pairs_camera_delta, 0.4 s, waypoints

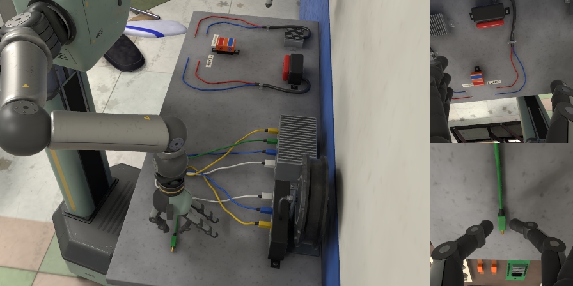R -103 214 1173, -3 75 66, 100 5 -1, 20, tips 0 -20 145, 23 102 129, 0 18 146, -23 103 129. L 183 -461 1397, -1 68 73, -35 68 -64, 126, tips 0 76 145, 23 -74 147, 0 -74 147, -23 -74 147. Base. Camera 1899, 1 -68 -73

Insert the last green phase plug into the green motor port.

R: position x=-1 y=+26 z=+15 rotation rx=+0.1 ry=+1.1 rz=+1.4 grip=+1 thumb thumb_x=+0 thumb_y=+1 thumb_z=+0 index index_x=+0 index_y=+0 index_z=+0 middle middle_x=+0 middle_y=-1 middle_z=+0 ring ring_x=+0 ring_y=+0 ring_z=+0 | L: position x=+0 y=+0 z=+0 | base forward=+0 left=+0 turn_left=+0.0
